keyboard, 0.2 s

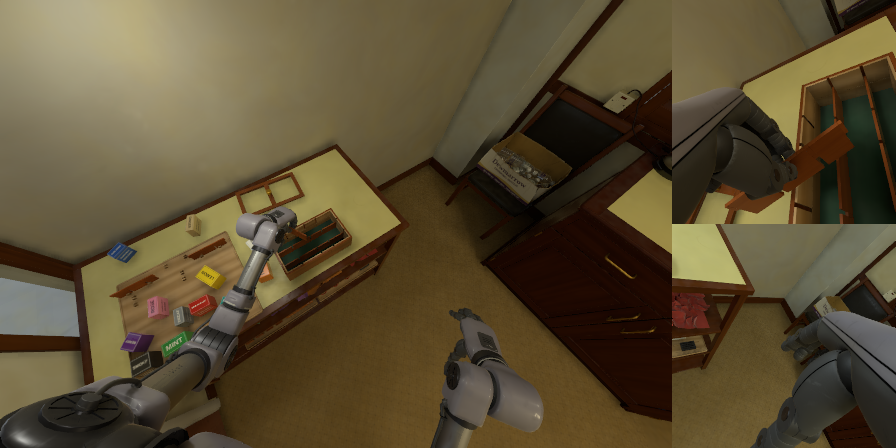R 318 680 23, 0 100 0, 34 0 94, 96, tips 15 -12 123, 26 105 124, 5 106 125, -16 106 122, -40 102 103. L -173 776 395, 3 100 5, -50 5 -86, 0, tips 15 -41 123, 21 -54 125, 5 -53 125, -12 -42 56, -28 -40 51. Base. Camera 1783, 0 88 47, 100 0 0

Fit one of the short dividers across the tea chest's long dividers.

L> d53 f3 w8 i1 e6
